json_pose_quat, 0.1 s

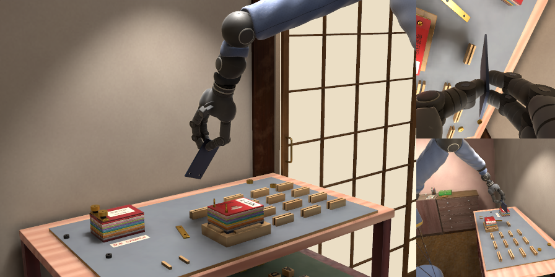R 627 -722 256, 32 -37 -87, 80 -38 46, 0, tips 0 -11 176, 15 10 177, -15 9 178. Base. Camera 377 673 552, 17 -97 -20, -99 -17 -2
{"arm": {"position": [0.627, -0.722, 0.256], "rotation": [0.252, 0.831, 0.495, 0.045], "gripper": 0.000, "thumb": [0.000, -0.011, 0.176], "index": [0.015, 0.010, 0.177], "middle": [-0.015, 0.009, 0.178]}, "base": [0.000, 0.000, 0.000]}

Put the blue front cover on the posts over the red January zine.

{"arm": {"position": [0.613, -0.716, 0.250], "rotation": [0.274, 0.807, 0.514, 0.095], "thumb": [0.000, 0.010, 0.165], "index": [0.015, -0.006, 0.170], "middle": [-0.015, -0.009, 0.170]}}
